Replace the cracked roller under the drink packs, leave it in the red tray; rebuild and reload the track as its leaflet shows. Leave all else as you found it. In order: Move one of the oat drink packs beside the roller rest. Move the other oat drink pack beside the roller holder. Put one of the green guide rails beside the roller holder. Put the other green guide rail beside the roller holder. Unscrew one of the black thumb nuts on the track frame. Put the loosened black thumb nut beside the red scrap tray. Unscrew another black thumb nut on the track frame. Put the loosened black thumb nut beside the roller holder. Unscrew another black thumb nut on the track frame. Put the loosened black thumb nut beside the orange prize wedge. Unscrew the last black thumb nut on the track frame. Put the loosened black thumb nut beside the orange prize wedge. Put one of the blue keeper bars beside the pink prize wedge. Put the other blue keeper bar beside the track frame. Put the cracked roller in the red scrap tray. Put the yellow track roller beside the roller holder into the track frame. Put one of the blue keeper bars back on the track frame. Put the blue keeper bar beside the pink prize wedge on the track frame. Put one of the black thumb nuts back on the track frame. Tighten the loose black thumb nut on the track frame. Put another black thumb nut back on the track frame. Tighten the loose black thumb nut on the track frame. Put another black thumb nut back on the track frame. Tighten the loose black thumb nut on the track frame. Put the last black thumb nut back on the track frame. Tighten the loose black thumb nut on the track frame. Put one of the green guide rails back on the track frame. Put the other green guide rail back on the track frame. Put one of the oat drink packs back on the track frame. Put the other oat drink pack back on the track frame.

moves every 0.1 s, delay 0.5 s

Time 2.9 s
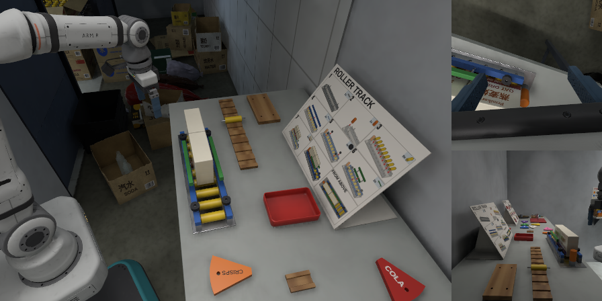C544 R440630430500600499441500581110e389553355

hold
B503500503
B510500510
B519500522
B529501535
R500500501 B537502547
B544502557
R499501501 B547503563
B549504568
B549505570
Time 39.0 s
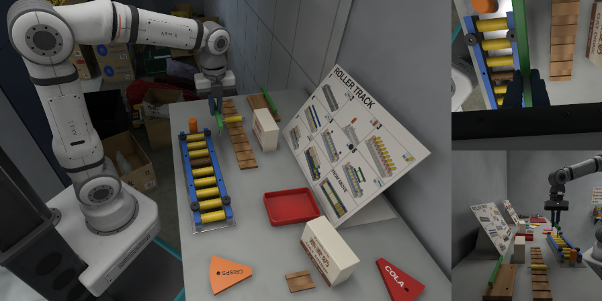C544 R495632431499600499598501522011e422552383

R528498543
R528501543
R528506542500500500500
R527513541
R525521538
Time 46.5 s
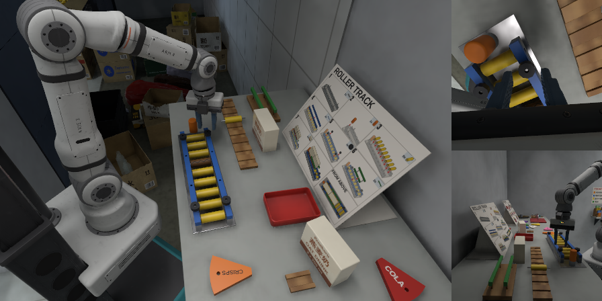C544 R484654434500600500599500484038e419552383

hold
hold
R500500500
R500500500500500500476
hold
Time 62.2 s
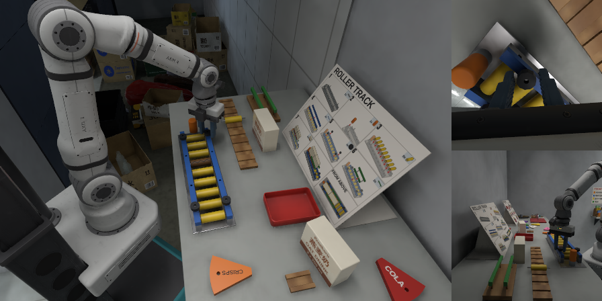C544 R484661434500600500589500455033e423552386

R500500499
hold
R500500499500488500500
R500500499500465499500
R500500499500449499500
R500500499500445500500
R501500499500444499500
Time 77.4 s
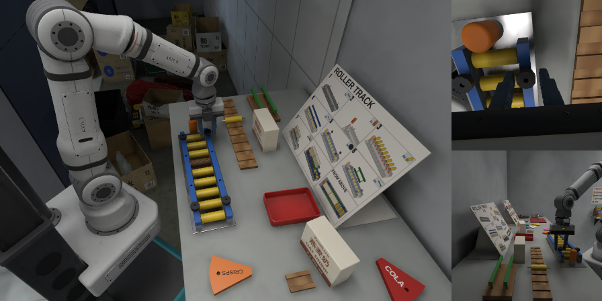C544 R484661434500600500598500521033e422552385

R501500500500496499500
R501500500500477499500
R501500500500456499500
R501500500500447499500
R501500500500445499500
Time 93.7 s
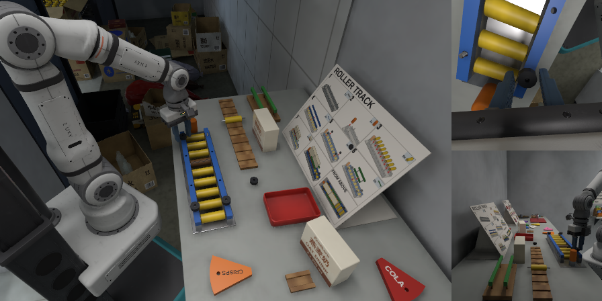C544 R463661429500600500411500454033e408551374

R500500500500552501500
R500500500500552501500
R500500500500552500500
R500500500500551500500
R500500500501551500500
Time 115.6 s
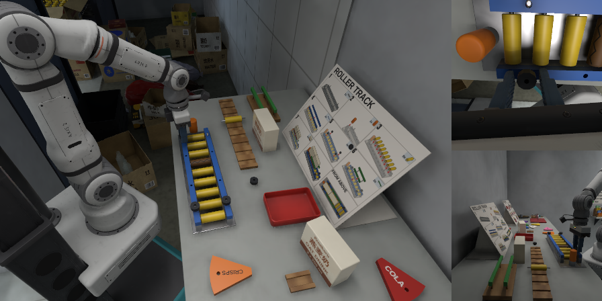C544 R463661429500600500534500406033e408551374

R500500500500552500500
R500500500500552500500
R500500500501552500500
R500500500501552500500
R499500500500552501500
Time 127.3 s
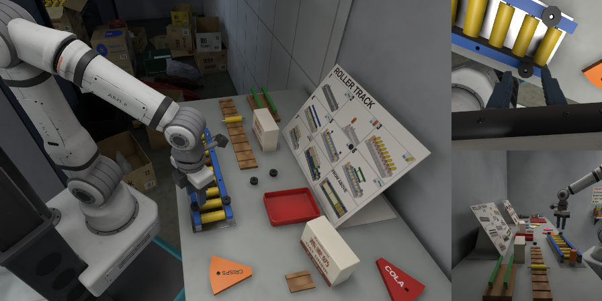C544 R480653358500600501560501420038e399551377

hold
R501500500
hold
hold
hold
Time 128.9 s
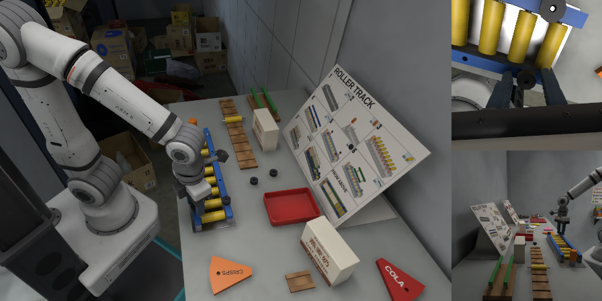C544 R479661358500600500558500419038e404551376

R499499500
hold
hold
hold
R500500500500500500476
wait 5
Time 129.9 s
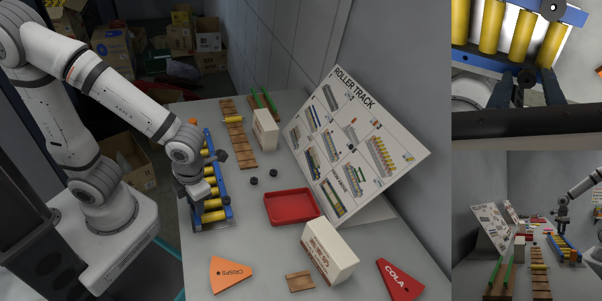C544 R479661358500600500558500419038e404551376

R500500500500497500500
R500500500500478500500
R500500500500458500500
R500500500500450500500
R500500500499448500500
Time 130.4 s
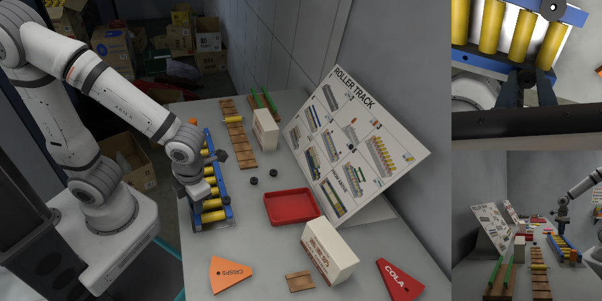C544 R479661358500600500558500419023e404551376

R500500500499448500500
R500500500499448500500
R500500500499448500500
R501500500499447500500
R501500500499447500500
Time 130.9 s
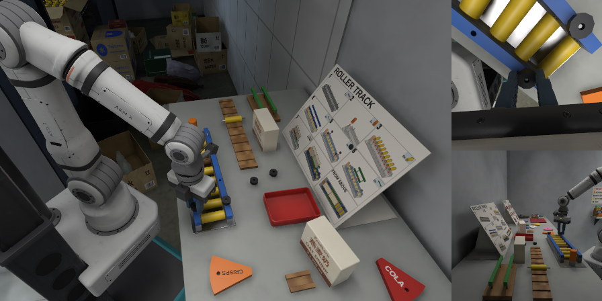C544 R479661358500600500594500467023e404551376

R501500500499448499500
R501500500499448499500
R501500500499448500500
R501500500499448500500
R501500500499448499500
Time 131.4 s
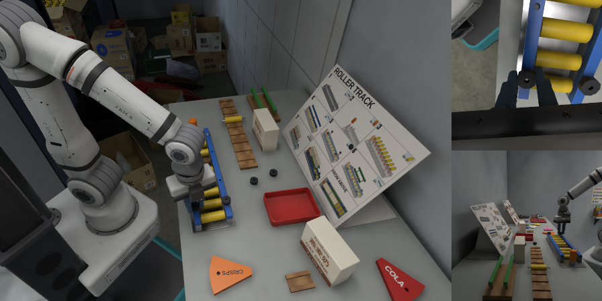C544 R479661358500600500579500561023e404551376

R501500500499448499500
R501500500499448500500
R501500500499447500500
R501500501499447499500
R501500501499448499500
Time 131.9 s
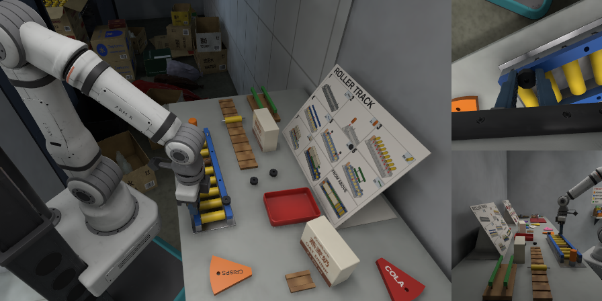C544 R479661358500600500494500600023e404551376

R501500501500448499500
R501500501500448499500
R501500501500448499500
R501500501500448499500
R500500501500448499500
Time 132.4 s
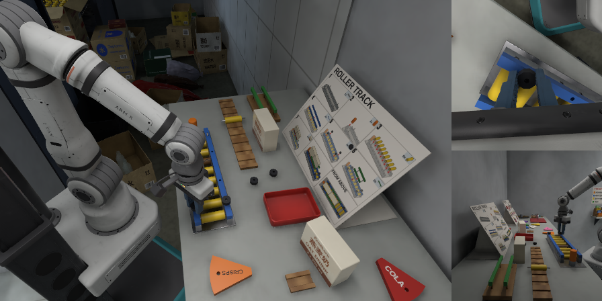C544 R479661358500600500413500549023e404551376

R500500501500448499500
R500500501500451499500
R500500501500469499500
hold
hold
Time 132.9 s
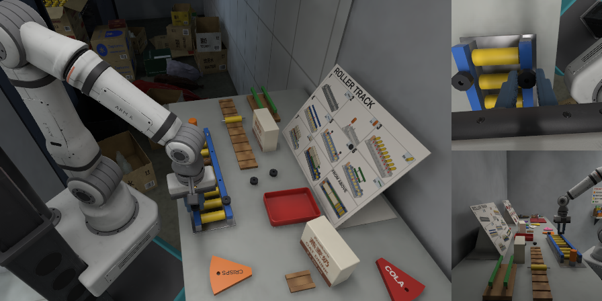C544 R479661358499600500411500455023e404551376

hold
R500500501500500499510
hold
hold
hold
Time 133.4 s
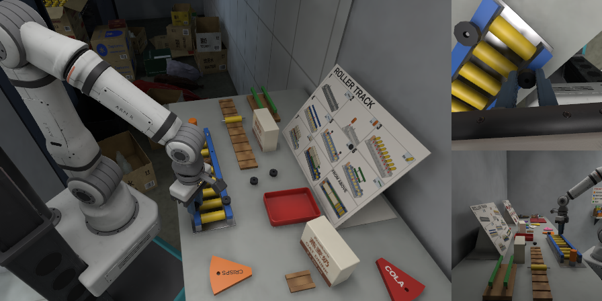C544 R479661358499600500449500414023e404551376

R500500499500512500500
R500500500500533500500
R500500500500547500500
R500500500501552500500
R500500500501552500500
R500500500500552500500
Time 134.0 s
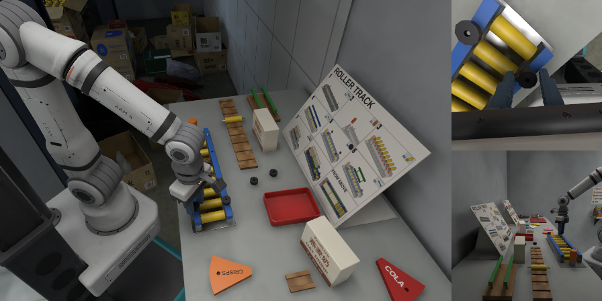C544 R479661358500600500447500415033e404551376

R500499500500552500500
R500499500500552500500
R500500500500552500500
R500500500501552500500
R500500500501552500500
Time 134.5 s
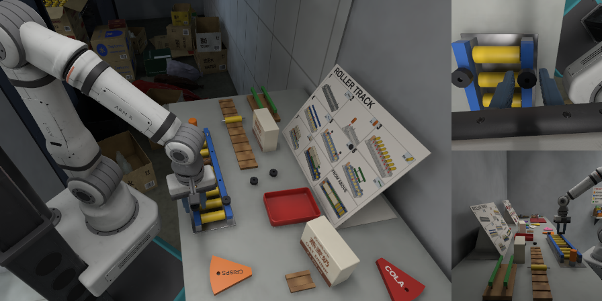C544 R479661358500600500401500487033e404551376

R500500500500552500500
R500500500500552500500
R500500500501552500500
R500500500501552500500
R500500500500552500500
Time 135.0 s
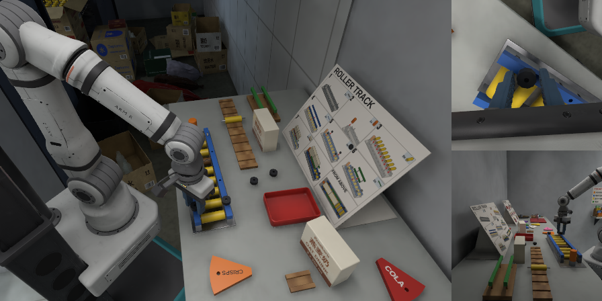C544 R479661358500600500435500576033e403551376

R500500500500551500500
R500500500501551500500
R500500500501552500500
R500499500500552500500
R500499500500552500500
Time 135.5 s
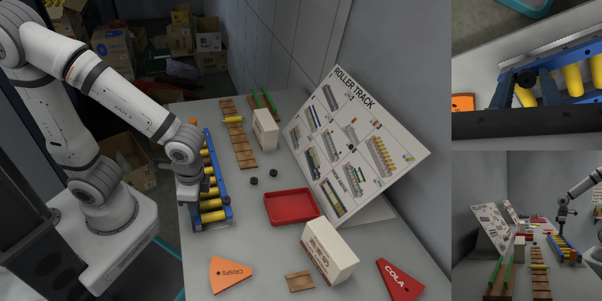C544 R479661358500600500527500596033e403551376

R501500500501552500500
R501500500501552500500
R500500500500552500500
R499500500500552500500
R500500500500552500500
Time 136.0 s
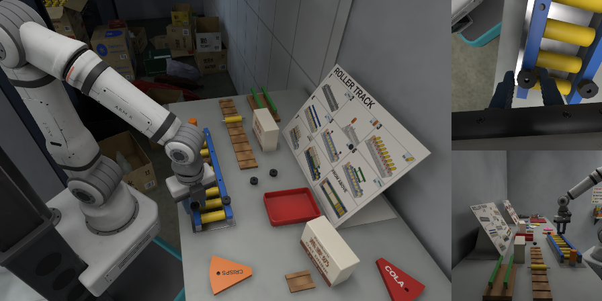C544 R479661358500600500595500532033e403551376

R500500500500552500500
R500500501500552500500
R500500500500540500500
R500500500500519500500
hold
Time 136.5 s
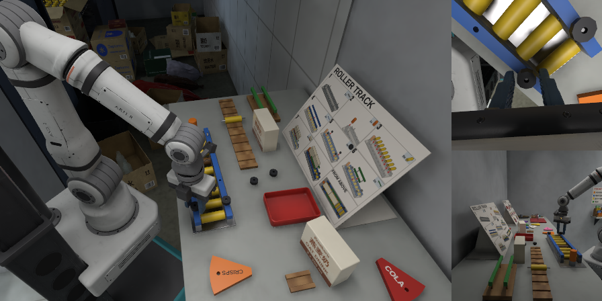C544 R479661358500600500579500439033e404551376

hold
hold
R500500500500500500481
hold
hold
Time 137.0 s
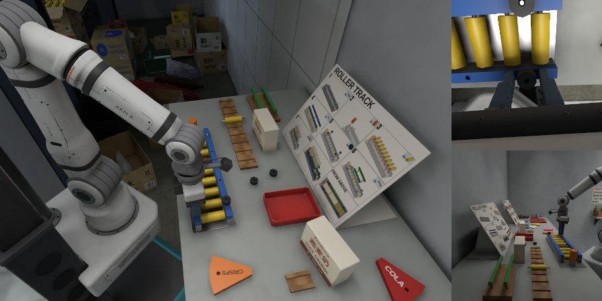C544 R479661358500600500524500403033e404551376

hold
hold
hold
R500499500500488500500
R500499500500465500500
R500499500500450500500
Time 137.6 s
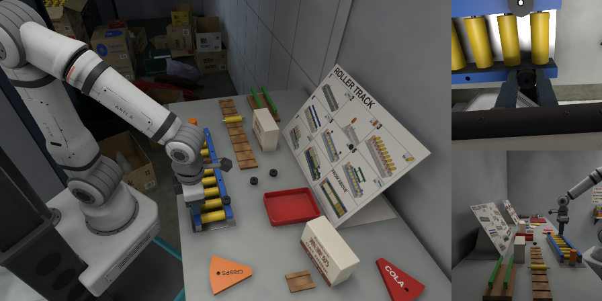C544 R479661358500600500525500403023e404551376

R500499500500445500500
R500499500500444500500
R500499500500445500500
R500499500500445500500
R500499500499444500500
R501499500499444500500
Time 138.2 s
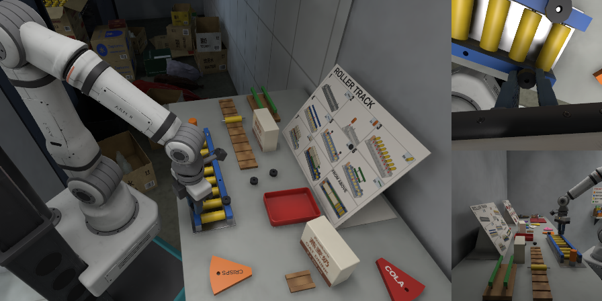C544 R479661358500600500578500438023e404551376

R501499500499445500500
R501499500499445500500
R501499500500444500500
R501499500500444499500
R501499500499445499500
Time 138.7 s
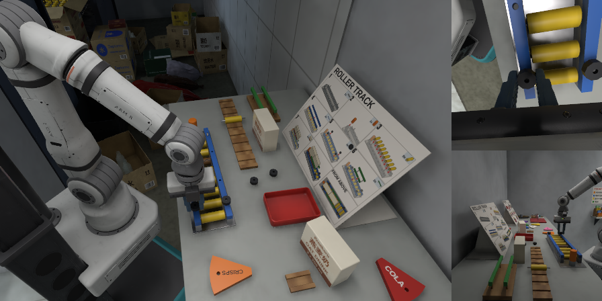C544 R479661358500600500593500537023e404551376

R501499500499445499500
R501499500500444500500
R501499500500444500500
R501499500500445499500
R501499500500445499500
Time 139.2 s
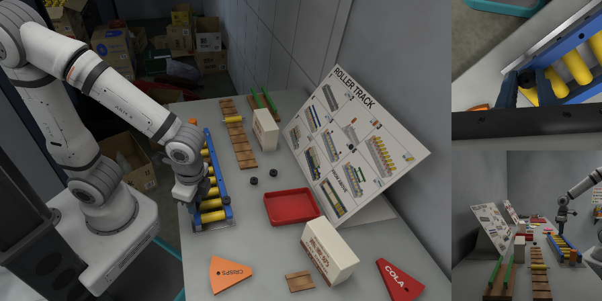C544 R479661358500600500515500599023e404551376

R501499500499444499500
R501499500499444499500
R501499500500445499500
R501499500500445499500
R501499500500444499500
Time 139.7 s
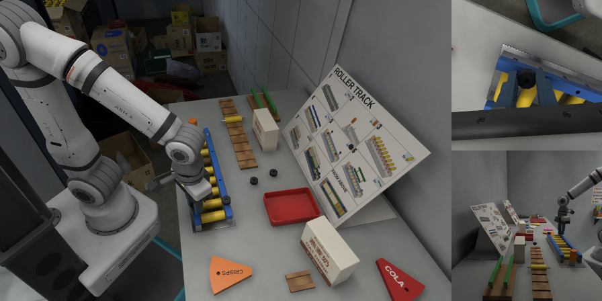C544 R479661358499600500422499562023e404551376

R501499500500444499500
R500499500500445499500
R500499500500457499500
R500499500500479499500
hold
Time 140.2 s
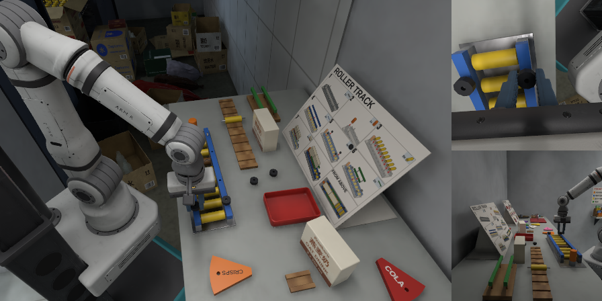C544 R479661358499600500407499463023e404551376

hold
R500499500500500499510
hold
hold
hold
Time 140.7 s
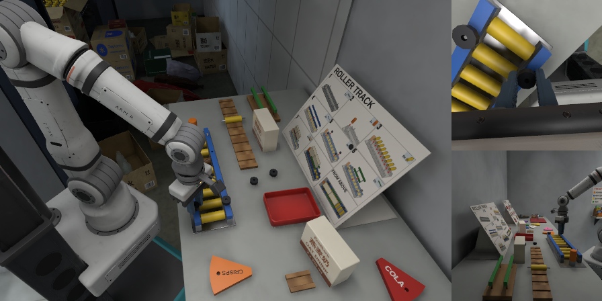C544 R479661358499600500444500417023e404551376

R500500500500504500500
R500500500500522500500
R500500500500541500500
R500500501500550500500
R500500501500552500500
R500500500500552500500
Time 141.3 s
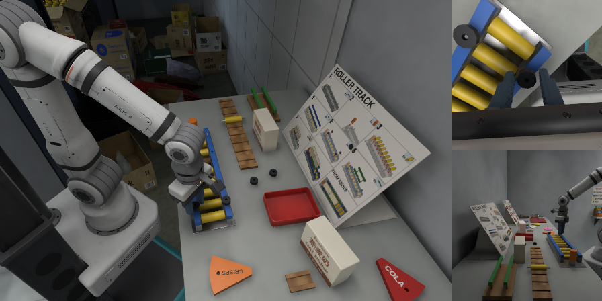C544 R479661358500600500444500417033e403551376

R500500500501552500500
R500500500501552500500
R500500500500552500500
R500500500500552500500
R500500500500552500500
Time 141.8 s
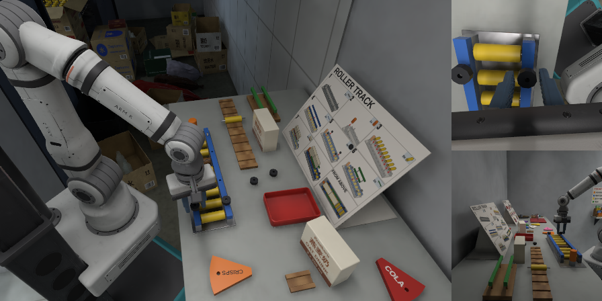C544 R479661358500600500401500483033e403551376

R500500500501552500500
R500500500501552500500
R500500500500552500500
R500499500500552500500
R500499500501552500500
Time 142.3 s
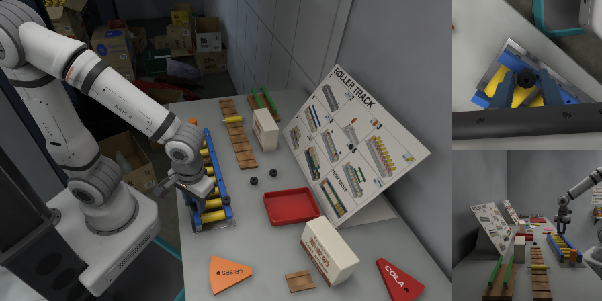C544 R479661358500600500431500573033e403551376

R500500500501552500500
R501500500500552500500
R500500500500551500500
R500500500501551500500
R500500500501552500500
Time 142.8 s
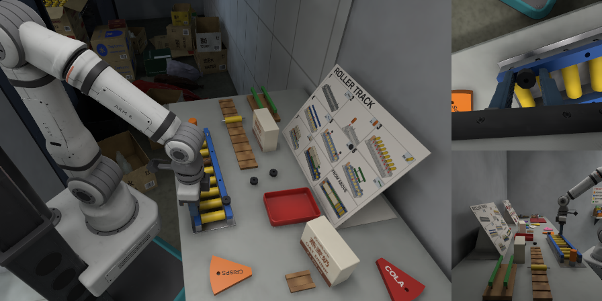C544 R479661358500600500522500597033e403551376

R500500500500552500500
R500500500500552500500
R500500500500552500500
R500500500501552500500
R500500500501552500500
